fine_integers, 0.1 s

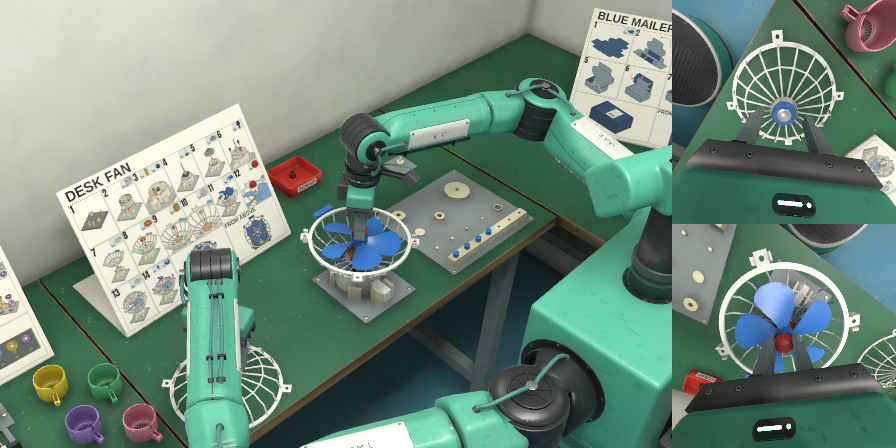R 585 49 144, 0 0 -100, -63 78 0, 25. L 556 407 80, 0 -1 -100, 88 47 0, 58. Base. Camera -219 899 1168, 54 -53 -65, -69 -72 1
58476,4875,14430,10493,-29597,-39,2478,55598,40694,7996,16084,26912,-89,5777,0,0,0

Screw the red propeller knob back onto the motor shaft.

58493,4820,14452,2748,-31277,-28,23,55594,40691,7996,16085,26914,-81,5777,0,10,1
